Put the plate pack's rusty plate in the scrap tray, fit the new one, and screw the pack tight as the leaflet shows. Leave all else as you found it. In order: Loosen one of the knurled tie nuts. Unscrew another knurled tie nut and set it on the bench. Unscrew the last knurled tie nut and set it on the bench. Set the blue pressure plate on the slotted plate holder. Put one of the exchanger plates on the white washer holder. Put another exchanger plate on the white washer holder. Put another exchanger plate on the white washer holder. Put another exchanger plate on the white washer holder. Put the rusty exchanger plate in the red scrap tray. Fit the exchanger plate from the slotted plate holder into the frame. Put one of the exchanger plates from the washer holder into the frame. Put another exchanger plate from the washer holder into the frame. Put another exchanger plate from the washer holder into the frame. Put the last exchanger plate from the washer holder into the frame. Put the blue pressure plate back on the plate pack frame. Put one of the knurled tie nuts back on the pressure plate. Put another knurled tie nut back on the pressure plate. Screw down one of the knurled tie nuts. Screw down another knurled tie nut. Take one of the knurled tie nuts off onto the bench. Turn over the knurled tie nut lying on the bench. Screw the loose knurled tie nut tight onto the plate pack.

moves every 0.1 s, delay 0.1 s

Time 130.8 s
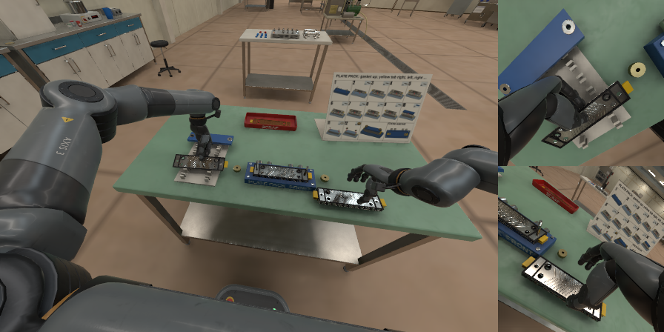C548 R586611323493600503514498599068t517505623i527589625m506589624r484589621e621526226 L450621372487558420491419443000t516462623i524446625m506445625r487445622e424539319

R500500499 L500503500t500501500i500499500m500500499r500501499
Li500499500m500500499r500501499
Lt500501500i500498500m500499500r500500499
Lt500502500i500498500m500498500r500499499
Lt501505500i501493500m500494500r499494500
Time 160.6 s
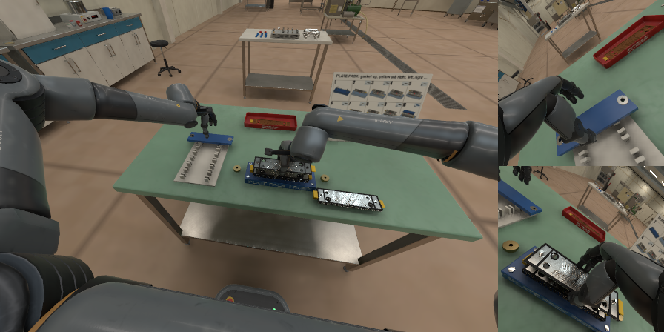C548 R529612351493600502514499599053t517512623i527582625m506582624r484581621e604540283 L455609405507600500483502402071t517497623i528410625m506409625r483410621e406525309

hold
hold
R500498499
R500495499
hold
R500498499
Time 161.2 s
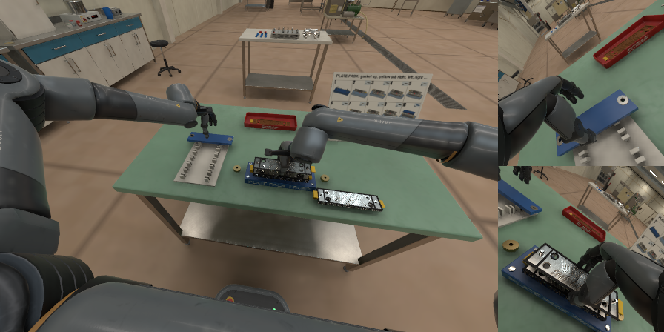C548 R529611351493600502514499599053t517512623i527582625m506582624r484581621e604540282 L455609405507600500483501402071t517497623i528410625m506409625r483410621e406525308

R499502499
R500505500
R500504500
hold
hold
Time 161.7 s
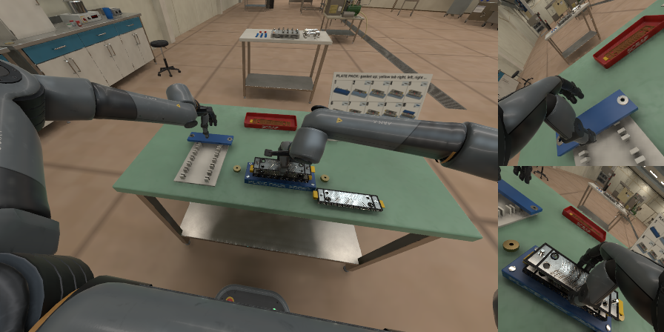C548 R529612351493600503514498599053t517512623i527582625m506582624r484581621e604540283 L455609406507600500483502402071t517497623i528410625m506409625r483410621e406525309

R500499499
R501495499500501500500
hold
R501498499
R501502499
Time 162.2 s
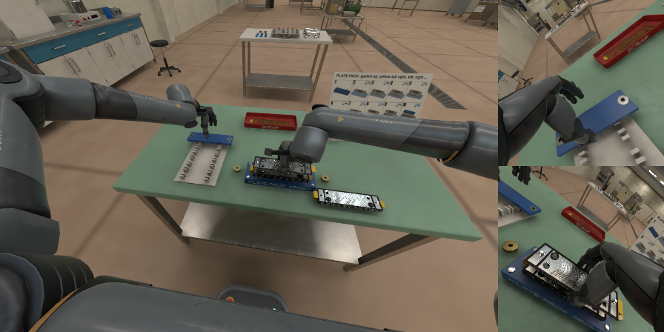C548 R529611351493600503515498599053t517512623i527582625m506582624r484581621e604540282 L455609405507600500483501402071t517497623i528410625m506409625r483410621e406525309

R501505499
hold
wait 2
R500499500
R500495500
R499496501
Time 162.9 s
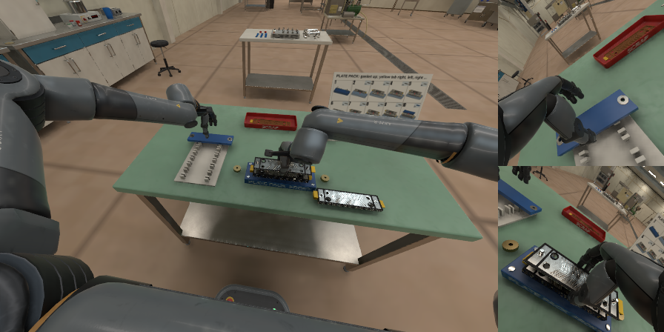C548 R529612351493600503515498599053t517512623i527582625m506582624r484581621e604540282 L455609405507600500483502402071t517497623i528410625m506409625r483410621e406525309

R499498501500500500500
R499502500
R500505500
hold
R500501500 L499500500
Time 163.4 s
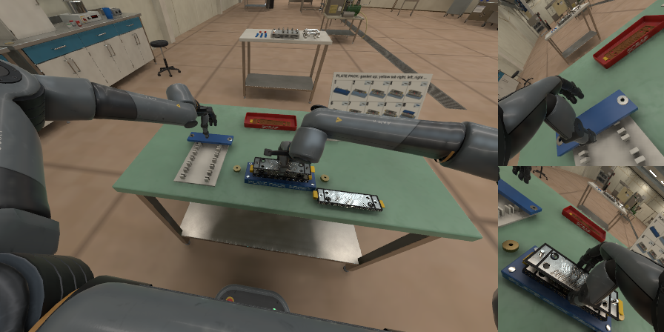C548 R529613351493600502515499599053t517512623i527582625m506582624r484581621e604541283 L455609405507600500483502402071t517497623i528410625m506409625r483410621e406525309

hold
hold
R499505500
R500511500
R500512500
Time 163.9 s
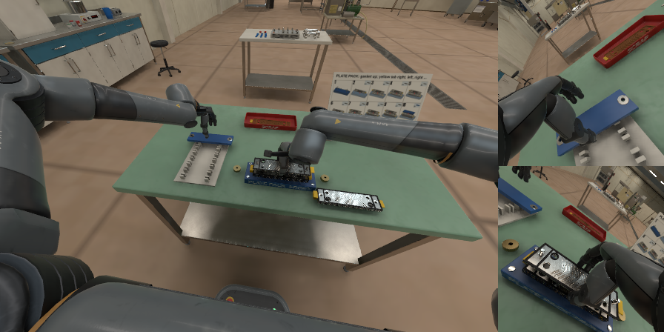C548 R529615351493600502515499599053t517512623i527582625m506582624r484581621e603542284 L454609406507600500483502402071t517497623i528410625m506409625r483410621e406525309

R500510500
R500507499
R500505500t501515498i500492499m500496500r500498500
R500501500t500505500i500497500m500499500r500499500 L501500500
Rt500499500i500501500m500501500r500501500
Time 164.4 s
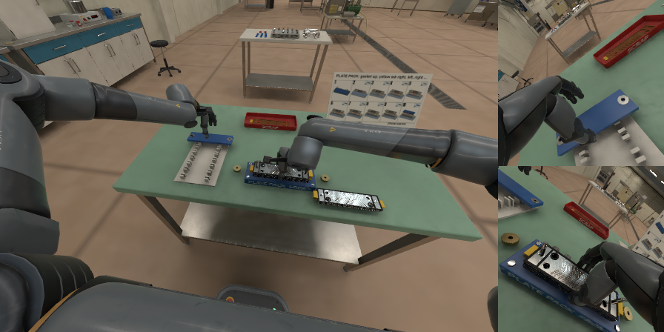C548 R529619351493600502515499599053t517512623i527582625m506582625r484581621e603544284 L455609406507600500483502402071t517497623i528410625m506409625r483410621e406525309

Rt500499500i500501500
Rt500499500i500502500m500502500r500502500 L500499499
R500496499t500498500i500502500m500503500r500503500
R501491499t500494500i501505500m500506500r499506500
R502476499 L500500500
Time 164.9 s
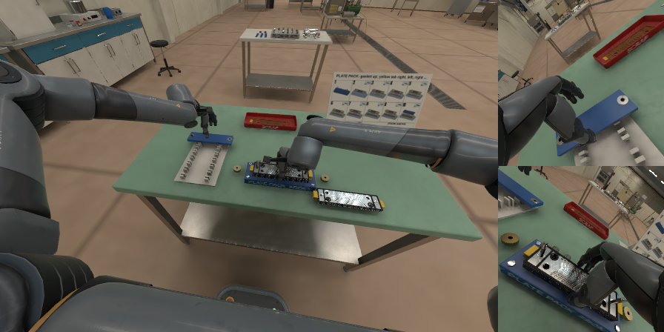C548 R529618351493600503515498599059t517509624i527585625m506585625r484584621e603543283 L455609405507600500483502402071t517497623i528410625m506409625r483410621e406525309

R505464498
R517468493t500499500
R530481486
R540492482
R546498480
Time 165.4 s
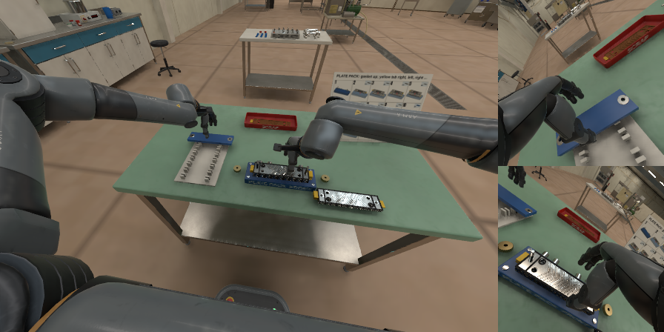C548 R538604347493600503515498599068t517504623i527588625m506589625r484588621e613535271 L455609405508600500483502402071t517497623i528410625m506409625r483410621e407525309

R547501479
R546501479
R546502478
R546504478
R544509479 L499500500
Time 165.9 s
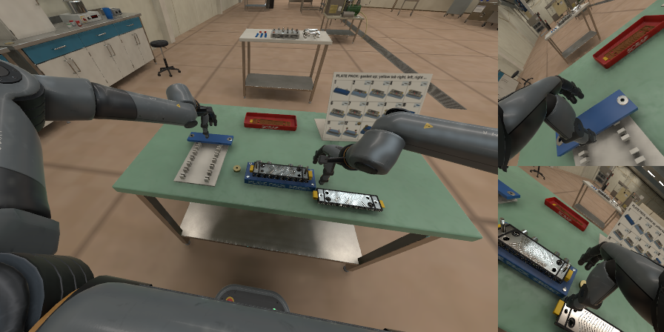C548 R563605335493600503515498599068t517504624i527588625m506589625r484588621e622530245 L455609405508600500483502402071t517497623i528410625m506409625r483410621e406525309

R543513479
R543516478
R540516479 L501500500
R525510486
R509503495
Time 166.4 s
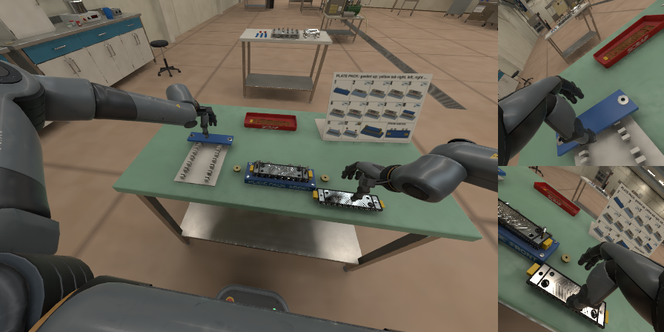C548 R585612324493600503515498599068t517504624i527588625m506589625r484588621e622526227 L455609406507600500483502402071t517497623i528410625m506409625r483410621e406525309

hold
L498500500
R499500501
R500502500 L500499500
R500510500
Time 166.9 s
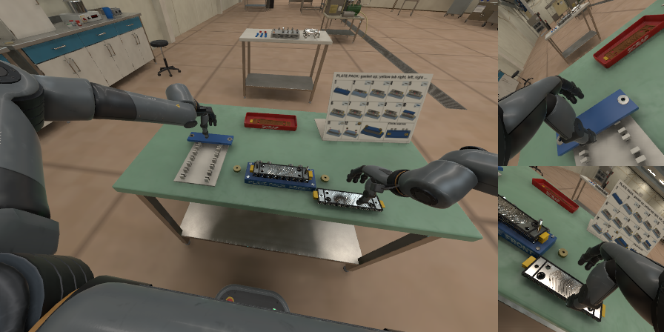C548 R586612323493600503515498599068t517504624i527588625m506589625r484588621e622526227 L454609405507600500483502402071t517497623i528410625m506409625r483410621e406525309

R499520501 L501500500
R499525502
R499524502500501500500t500503500i500498500m500498500r500498500
R499518501t500505500i500497500m500499500
R500512500t500502500i500498500m500498500
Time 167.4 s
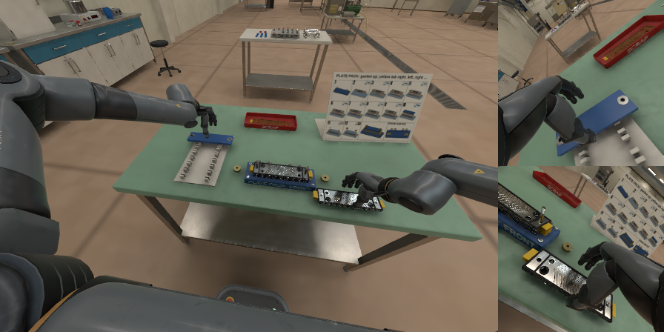C548 R585623324492600502515499599066t517506624i527587625m506588625r484588621e623530232 L455609405507600500483502402071t517497623i528410625m506409625r483410621e406525309

hold
R500501500
hold
Rt500505500i499494500m500495500r500495500
hold
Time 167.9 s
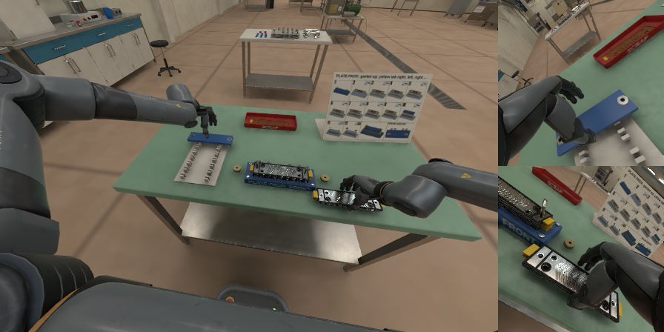C548 R585625324493600503516499599062t517507623i527585625m506586625r484586621e623531233 L455609405507600500483502402071t517497623i528410625m506409625r483410621e406525309

Rt501500500m500495500r500495500
Rt500499500i500499500m500495500r500495500
Rm500495500r500495500
Rm500495500r500495500
Rt500506500i500498500m500500499r500500501
Rt501514500i500494500m500499500r500499500
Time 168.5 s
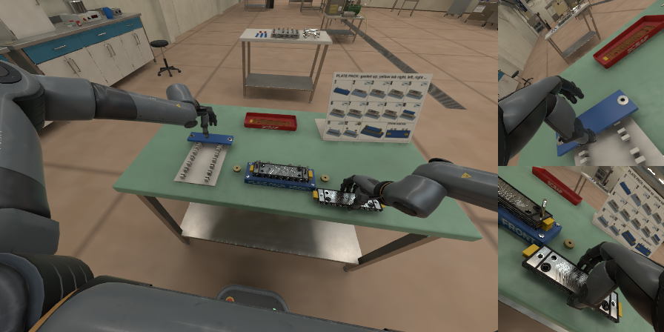C548 R585625324493600503516499599057t517507623i527581625m506579625r485578621e623531233 L455609405507600500483502402071t517497623i528410625m506409625r483410621e406525309

Rt501521498i499490499m500497499r500498500
Rt501520498m500495499
Rt501520498i499489499m500493499
Rr500497499
hold
R500498499
R500493499
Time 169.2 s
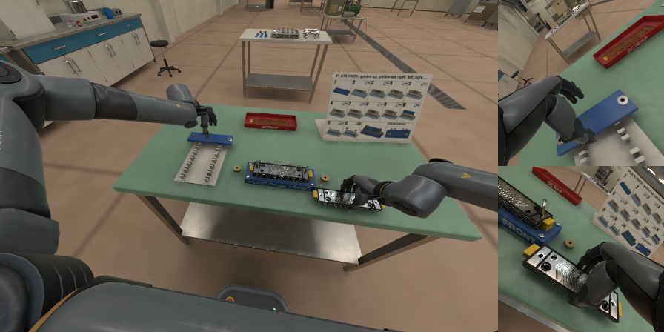C548 R585625324493600503516499599053t517510624i526579625m506579625r485579621e623531233 L455609405507600500483502402071t517497623i528410625m506409625r483410621e406525309

R496477502
R489462506
R478456512
R468460518
R460472521e498501532
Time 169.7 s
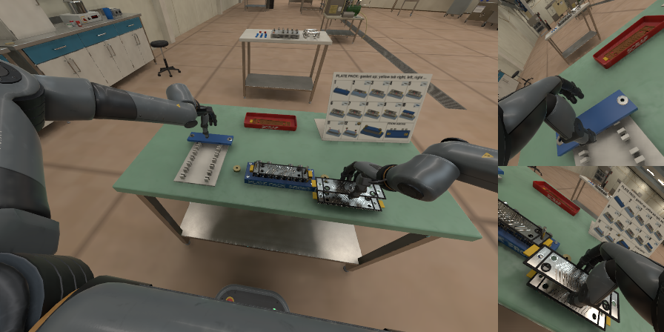C548 R577608329493600503516498599053t517510624i526579625m506579625r485579621e622528234 L455608406507600500483502402071t517497623i528410625m506409625r483410621e406525309

R457484523e496503542
R453492523500499500500e493506548
R451498522
R450499522
R451499522
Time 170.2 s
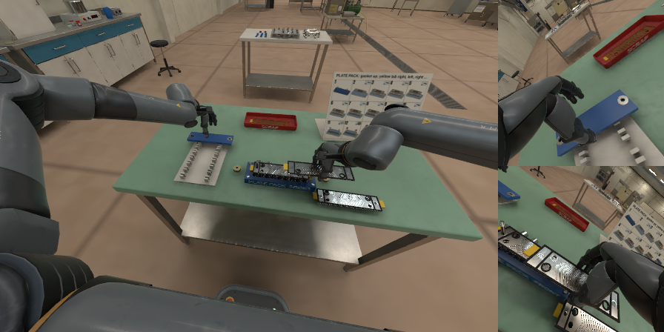C548 R552603342493600502515499599053t517510624i526579625m506579625r485579621e617532260 L455608405507600500483502401071t517497623i528410625m506409625r483410621e406525309

R452500522
R454500520
R463504514
R474508507
R487506502
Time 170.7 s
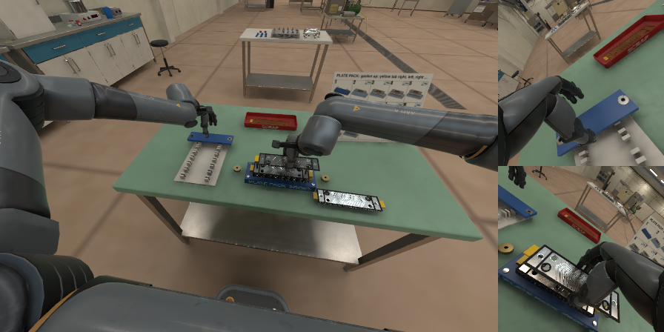C548 R531606351493600502515499599053t517510624i526579625m506579625r485579621e606537280 L455609405507600500483502401071t517497623i528410625m506409625r483410621e406525308

hold
hold
hold
R499501501500500501500
R497502502501499502500
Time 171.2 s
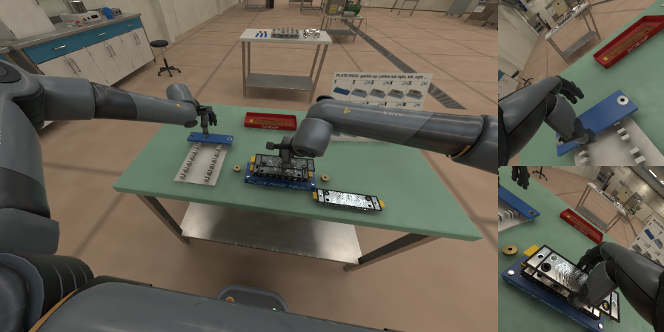C548 R530607351492600502515499599053t517510624i526579625m506579625r485579621e605538281 L455608405507600500483502402071t517497623i528410625m506409625r483410621e406525309

R497502502501499502500
R499501501
R500502500
R500504500
R500505500
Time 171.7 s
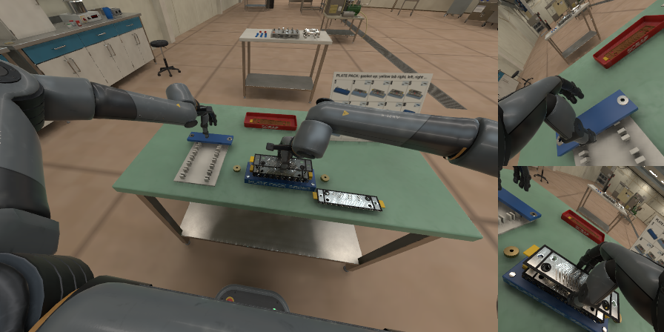C548 R529608352490599503514498599053t517510624i526579625m506579625r485579621e605539282 L455608405507600500483502402071t517497623i528410625m506409625r483410621e406525309

R500504500
R500502500
hold
hold
R500501499
R500503499500499500500
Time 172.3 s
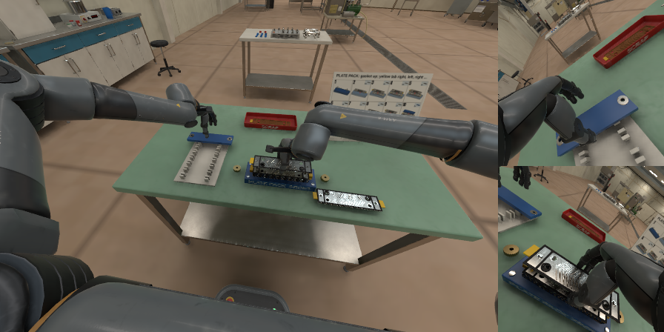C548 R529610352490599503514498599053t517510624i526579625m506579625r485579621e605540282 L455608405507600500483502402071t517497623i528410625m506409625r483410621e406525309

R500506500
R500507500
R500505500
hold
hold
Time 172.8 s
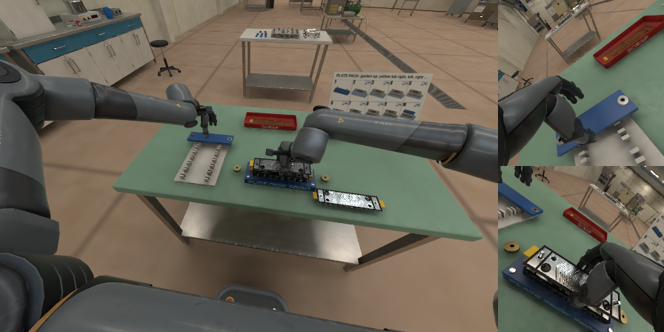C548 R529613352490599503513498599053t517510624i526579625m506579625r485579621e604541282 L455608405507600500483502402071t517497623i528410625m506409625r483410621e406525309

R500499499
R500500499
R500505500
R500509500
R500510500
R500508500
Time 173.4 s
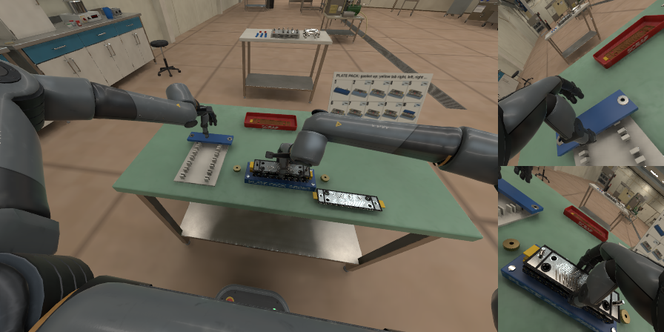C548 R529616352490599503513498599053t517510624i526579625m506579625r485579621e604543283 L455608405507600500483502402071t517497623i528410625m506409625r483410621e406525309

R500504500
R500502499t501515499i500492499m500496499r500498500
Rt500505500i500497500m500499500r500499500
Rt500499500i500501500m500501500r500501500
Rt500499500i500501500m500501500r500501500
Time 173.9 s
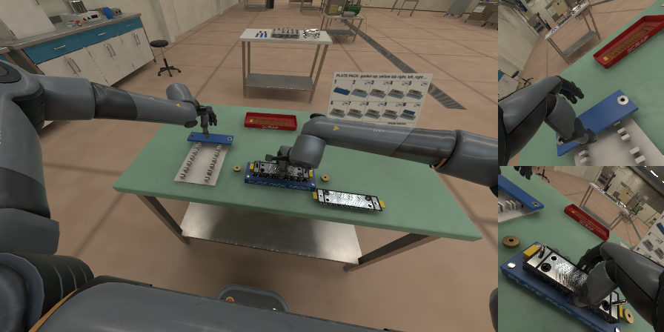C548 R529618352490599503513498599055t517508624i527580625m506580625r485579621e604543283 L455608405507600500483502402071t517497623i528410625m506409625r483410621e406525309

Rt500499500i500502500m500502500r500502500
R500497500t500498500i500502500m500503500r500503500
R500491500t500495500i501507500m500507500r499507500
R502476498499501499500t500495500i501507500m500508500r499508500
R507465495499502498500t500498500
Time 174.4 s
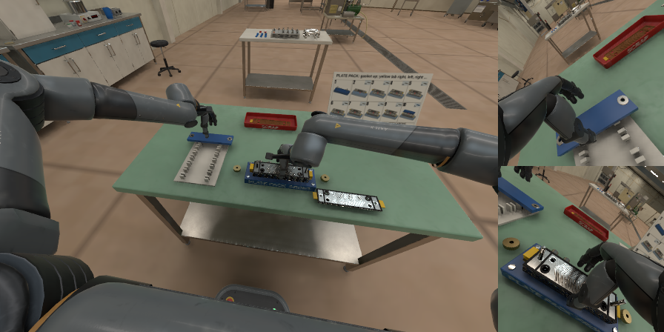C548 R529613352491600503514499599067t517504624i527587625m506587625r484586621e605541282 L455608405507600500483502402071t517497623i528410625m506409625r483410621e406525308

R519471489m500502500
R531484484500500499500t500501500
R541494481e524486463
R546498480
R546500480
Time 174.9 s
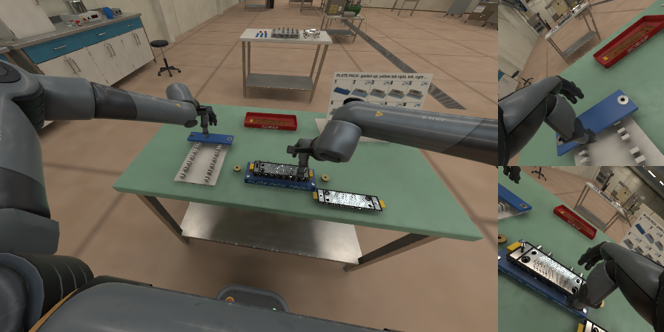C548 R546604343492600503515498599068t517504624i527589625m506589625r484589621e615533265 L455608405507600500483501402071t517497623i528410625m506409625r483410621e406525309

R546501479
R545502479
R545505479
R543510479 L499500500
R542515480
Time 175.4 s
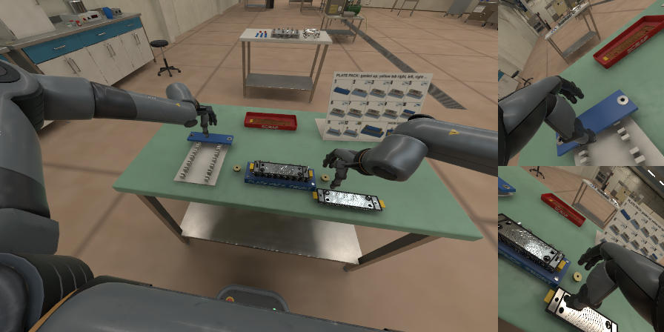C548 R570606332493600503515498599068t517504624i527589625m506589625r484589621e622528240 L455608406507600500483502402071t517497623i528410625m506409625r483410621e406525309

R542518479 L500500500
R539518481
R524512488
R509504496
hold
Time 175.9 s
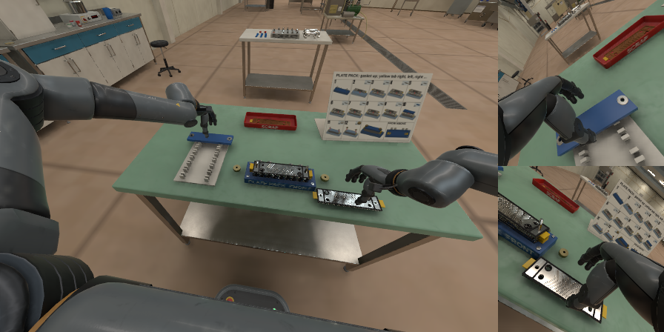C548 R585613324492600503515498599068t517504624i527589625m506589625r484589621e621526227 L455608406507600500483502402071t517497623i528410625m506409625r483410621e406525309

R499500500
R499501500 L500500500
R500510500500501500500
R500520500
R500525501
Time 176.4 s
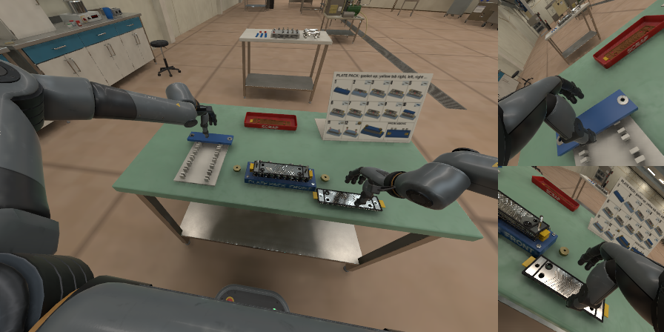C548 R585617324492600503516499599068t517504624i527589625m506589625r484589621e622528230 L455608406507600500483502402071t517497623i528410625m506409625r483410621e406525309

R500524501500501500500t500502500i500499500m500498500r500498500
R500518500m500499500
R500512499t500508500i500496500m500497500
R500506500t500501500i500501500m500499500
Rt500507500i500497500m500497500
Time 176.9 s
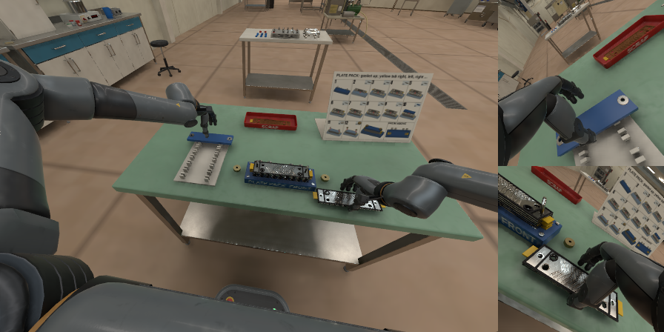C548 R585626324492600502516499599062t517508624i527586625m506587625r484587621e623531234 L455608406507600500483502402071t517497623i528410625m506409625r483410621e406525309

Rt500499500i500500499m500500499
Rt500498500i500499500m500497500r500497500
Ri500495500m500495500r500495500
Rr500495500
Rm500495500r500495500
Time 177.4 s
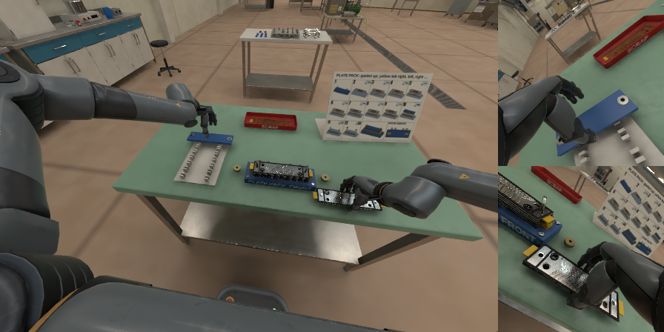C548 R585626324493600503516499599059t517507624i527582625m506582625r484583621e623531234 L455608405507600500483502402071t517497623i528410625m506409625r483410621e406525309

Ri500495500m500495500r500495500
Rt500501500i500499500m500499500r501494500
R500500499t501507500i500497500m500499500
Rt501515499i500494499m500498499r500499500
Rt501519499i499491499m500496499r500498500
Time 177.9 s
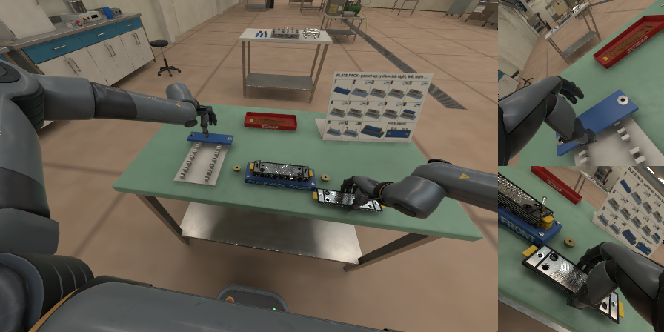C548 R586626324493600503516499599054t517508624i526579625m506579625r485578621e623531234 L455608405507600500483502402071t517497623i528410625m506409625r483410621e406525309

Rr500497500
Rt501519498i499488499m500492499
hold
Rt501519498
Ri499489498r500496499
R500497499
R500493499
R498481500
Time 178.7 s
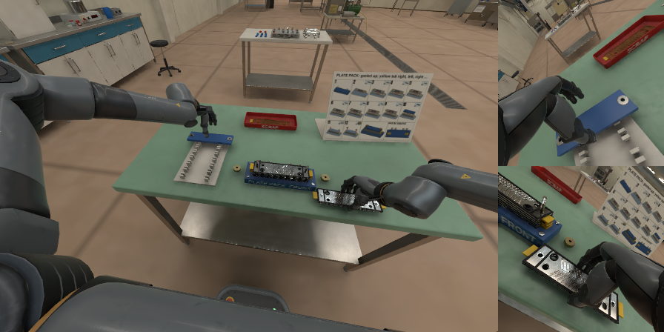C548 R586625323492600502516499599053t517509624i526578625m506578625r485577621e623530233 L455608405507600500483502402071t517497623i528410625m506409625r483410621e406525308

R494468503
R484461509500499500500
R475460515
R469466518e499497520
R465475520500499500500e498499530 L499501500
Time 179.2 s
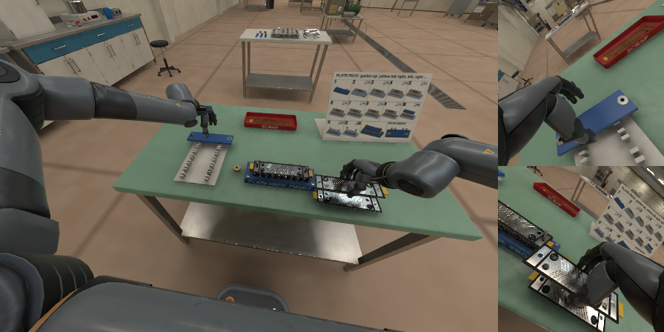C548 R576607329492600502516499599053t517509624i526578625m506578625r485577621e622528235 L455608406507600500483502402071t517497623i528410625m506409625r483410621e406525309

R461486520
R458494520
R456497520 L501499500
R456499520
R455499520
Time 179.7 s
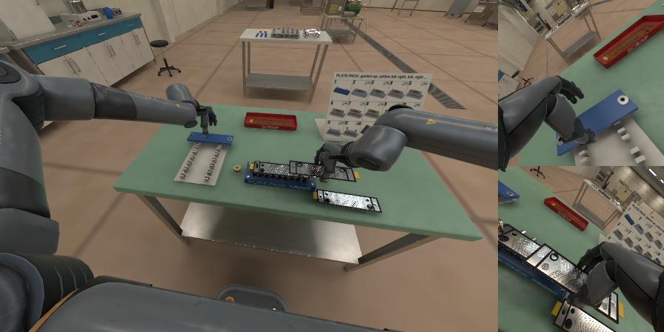C548 R554603341492600502515499599053t517509624i526578625m506578625r485577621e618532258 L455608405507600500483502402071t517497623i528410625m506409625r483410621e406525309

R455500519
R457500518
R461500517
R469504512e480504527
R478508506
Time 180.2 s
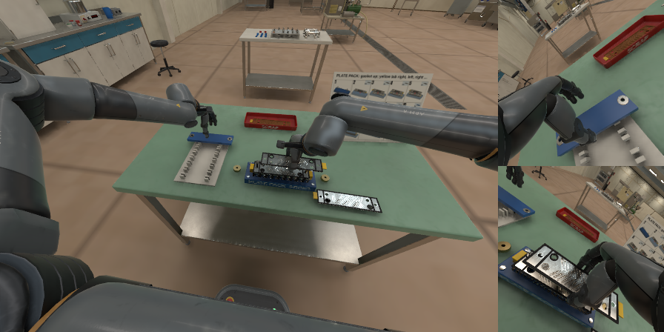C548 R533605350493600502515499599053t517509624i526578625m506578625r485577621e607536279 L455609405507600500483502401071t517497623i528410625m506409625r483410621e406525308

R488506502
hold
hold
hold
R499501500500499500500
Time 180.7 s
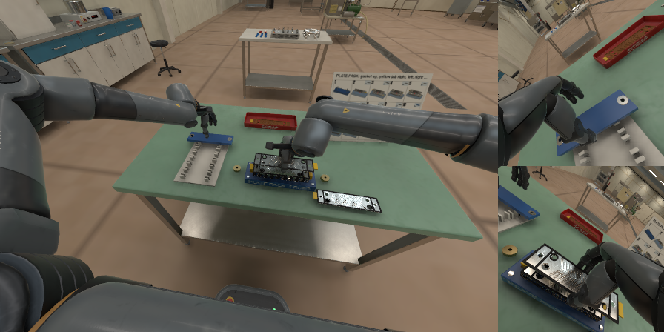C548 R529606351492600503515499599053t517509624i526578625m506578625r485577621e604537282 L455608405507600500483502402071t517497623i528410625m506409625r483410621e406525309

R499502501500498500500
R499502501
R499502501
R499503500
R500503500
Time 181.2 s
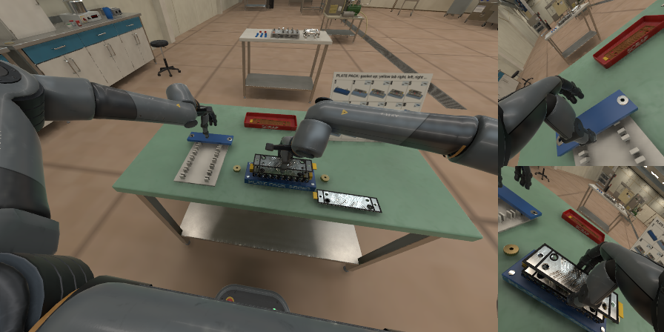C548 R529608352492600502513499599053t517509624i526578625m506578625r485577621e604538282 L455609405507600500483502402071t517497623i528410625m506409625r483410621e406525309

R500504500
R500504500
hold
Rt500521498m500495499
hold
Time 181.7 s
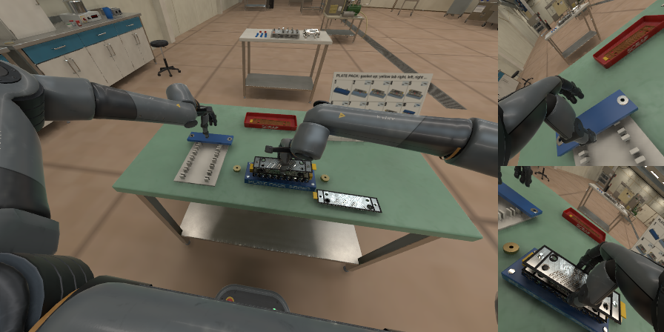C548 R529610352493600502513499599053t517509624i526578625m506578625r485577620e604539282 L455609405507600500483502402071t517497623i528410625m506409625r483410621e406525309

hold
R500496500
R500493500
R500491499
R500492499
R500495500
R500498500
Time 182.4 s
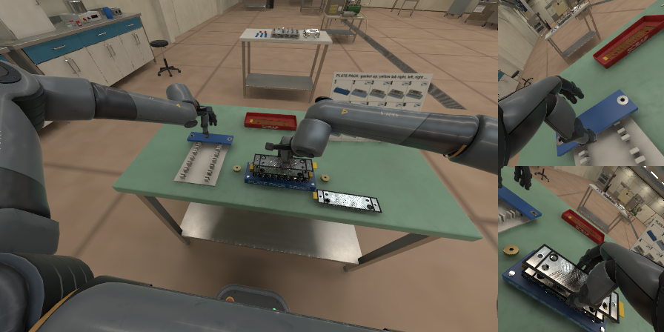C548 R529607352492600502513499599053t516509624i526578625m506578625r485577621e604537282 L455608405507600500483502402071t517497623i528410625m506409625r483410621e406525309

hold
hold
R500501500
R500502501
R500502501
R500501501
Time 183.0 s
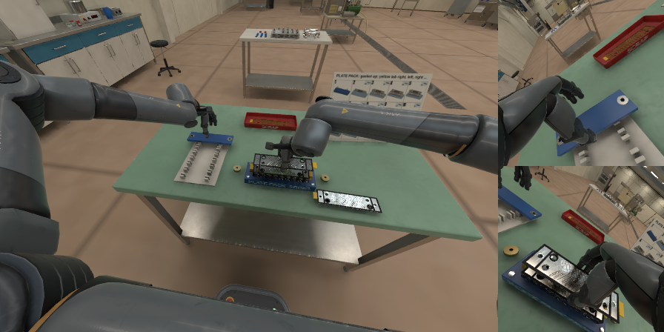C548 R529607352492600502513499599053t516509624i526578625m506578625r485577621e604538282 L455608405507600500483502402071t517497623i528410625m506409625r483410621e406525309

R499502500
R499504499
R500504499
R500504500
hold
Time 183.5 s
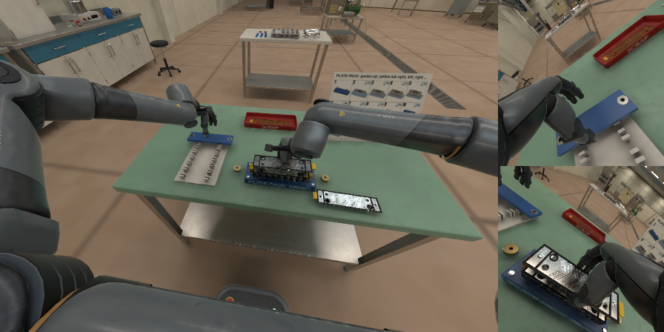C548 R529609352492600502513499599053t516509624i526578625m506578625r485577621e604539283 L455609405507600500483502402071t517497623i528410625m506409625r483410621e406525309

hold
hold
hold
Rt502521498r500497500
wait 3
R499501499
R499503499
R499507499
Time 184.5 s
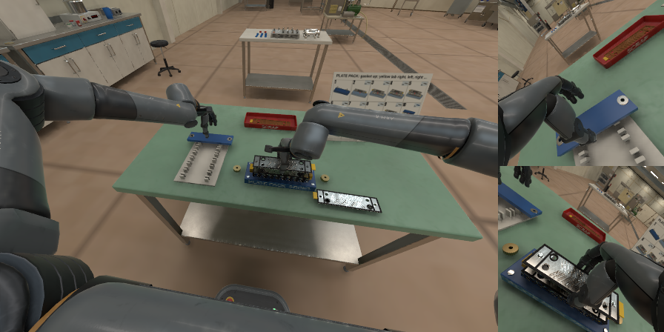C548 R529610352493600502513499599053t516509624i526578625m506578625r485577621e604539283 L455608405507600500483502402071t517497623i528410625m506409625r483410621e406525309

R500508499
R500505499
R499501500 L499500500
hold
hold
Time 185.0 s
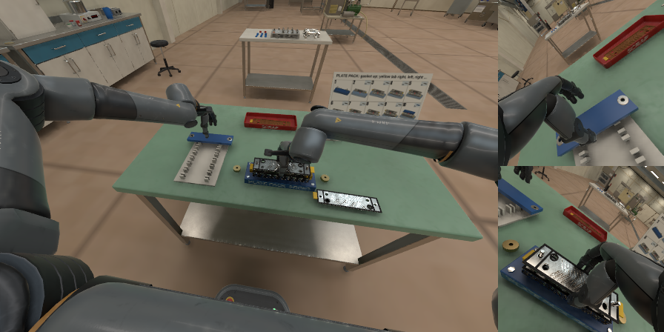C548 R529613352492600502513499599053t516509624i526578625m506578625r485577621e603540283 L455609406507600500483502402071t517497623i528410625m506409625r483410621e406525309

R499505499
R499510499
R499510500
R499506500t502515499i500493499m500496499r500498500
Rt501505500i500498500m500498500r500499500
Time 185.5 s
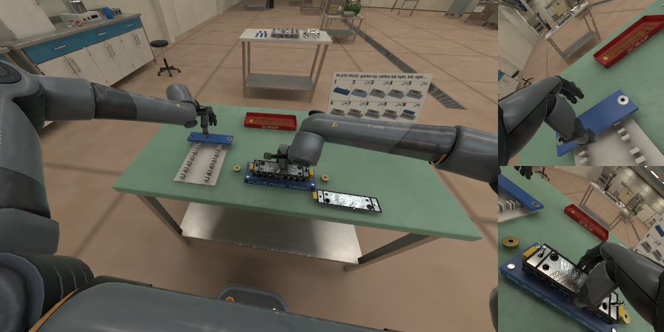C548 R528617352492600502513499599053t516509624i526578625m506578625r485578621e603542284 L455609405507600500483502402071t517497623i528410625m506409625r483410621e406525309

Rt500499500i500501500m500501500r500501500
Rt500499500i500501500m500501500r500501500
Rt500498500i500502500m500502500r500502500
R500497500t500498500i500502500m500503500r500503500
R501491499t500495500i501507500m500507500r499507500
